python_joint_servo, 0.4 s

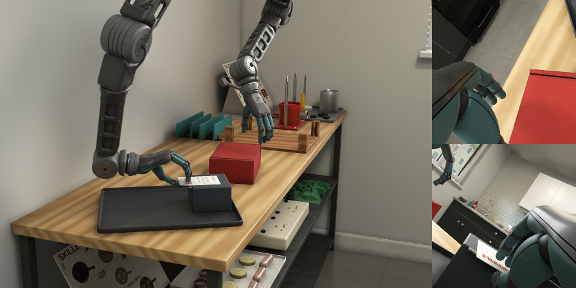R joints -1 44 -114 52 -123 -90 161, 33 -272 86, 45 55 -71, 45 55 71, 15, tips 15 31 124, 21 62 125, 4 61 125, -13 60 122. L joints -48 36 -55 114 -56 -53 77, -14 108 142, -16 7 -98, -96 21 17, 81, tips 15 1 125, 21 -95 126, 4 -95 125, -13 -96 122. Torso joints 746. Base. Camera 1115 -1362 589, -64 73 -25, 75 66 1
right.servo_j([-0.020, 0.761, -1.988, 0.914, -2.149, -1.573, 2.811])
right.gripper.move(0.015)
right.move_thumb(0.015, 0.031, 0.124)
right.move_index(0.021, 0.062, 0.125)
right.move_middle(0.004, 0.061, 0.125)
right.move_ring(-0.013, 0.060, 0.122)
left.servo_j([-0.840, 0.632, -0.963, 1.984, -0.984, -0.932, 1.336])
left.gripper.move(0.081)
left.move_thumb(0.015, 0.001, 0.125)
left.move_index(0.021, -0.095, 0.126)
left.move_middle(0.004, -0.095, 0.125)
left.move_ring(-0.013, -0.096, 0.122)
torso.move(0.746)
base.move(0.000, 0.000, 0.000)

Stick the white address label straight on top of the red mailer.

right.gripper.move(0.000)
right.move_thumb(0.015, 0.036, 0.124)
right.move_index(0.021, 0.055, 0.125)
right.move_middle(0.004, 0.053, 0.125)
right.move_ring(-0.013, 0.052, 0.122)
left.move_index(0.021, -0.094, 0.126)
